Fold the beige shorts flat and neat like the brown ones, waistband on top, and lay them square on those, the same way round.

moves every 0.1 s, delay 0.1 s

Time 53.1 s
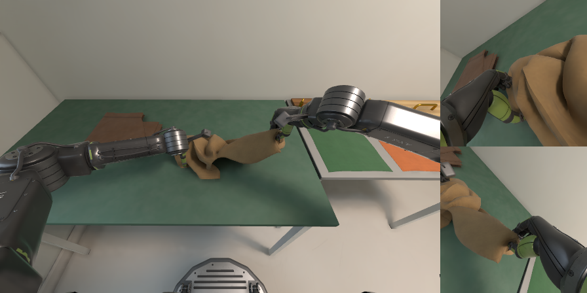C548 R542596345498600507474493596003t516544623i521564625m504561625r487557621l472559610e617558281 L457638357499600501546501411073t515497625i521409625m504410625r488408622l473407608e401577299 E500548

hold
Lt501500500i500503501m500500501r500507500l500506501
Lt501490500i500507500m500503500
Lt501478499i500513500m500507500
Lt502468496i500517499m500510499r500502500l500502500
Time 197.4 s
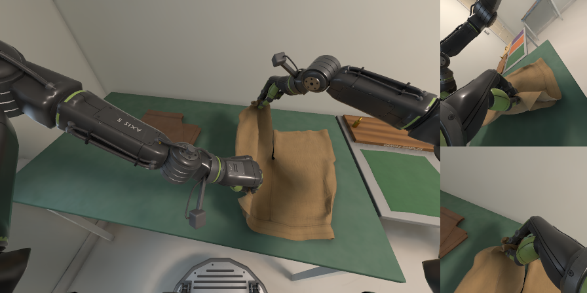C548 R532588380453588509506493600002t515526624i523543623m506543624r490543556l478541551e605553294 L518608304530594517405531494000t515461625i522449626m502452626r487453622l472451609e416530305 E500548

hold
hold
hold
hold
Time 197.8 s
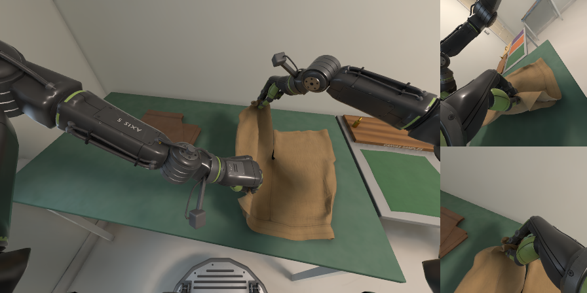C548 R532588380453588509506493600002t515526624i523543623m506543624r490543556l478541551e605553294 L518608304530594517405531494000t515461625i522449626m502452626r487453622l472451609e416530305 E500548

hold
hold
B500498500
B498490500
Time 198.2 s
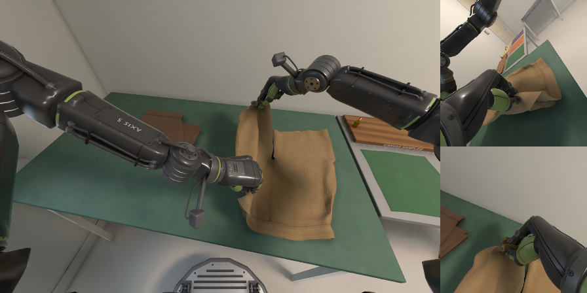C548 R532588380453588509506493600002t515526624i523543623m506543624r490543556l478541551e605553294 L518608304530594517405531494000t515461625i522449626m502452626r487453622l472451609e416530305 E500548

B496477500
B494463500
B492453500
B491448499
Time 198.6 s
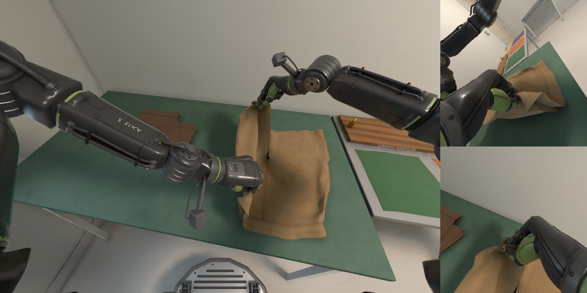C548 R532588379454588509506493600002t516526624i523543623m506543624r490543556l478541551e608553293 L519607304530594517405532494000t515461625i522449626m502452626r487453622l472451609e419530305 E500548

R501499499 B490447499
B491450500
B493459500
B495468500
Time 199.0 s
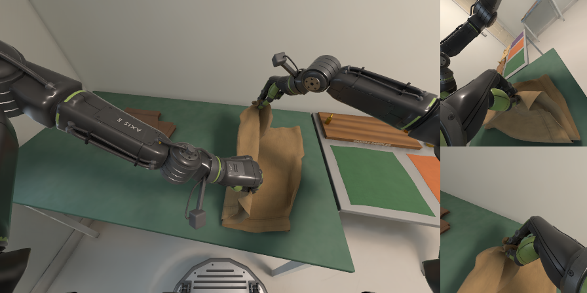C548 R531588380453588509506493600002t516526624i523543623m506543624r490543556l478541551e604554294 L517608304529594517405531495000t515461625i522449626m502452626r487453622l472451609e415530306 E500548

B497481500
hold
hold
B500500500
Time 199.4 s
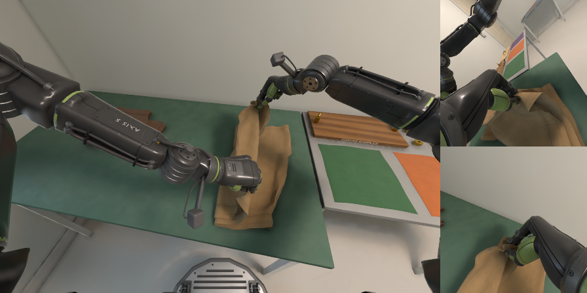C548 R530588380453588509506493600002t516526624i523543623m506543624r490543556l478541551e603553295 L516608304529594517405531494000t515461625i522449626m502452626r487453622l472451609e413530305 E500548

hold
hold
hold
hold
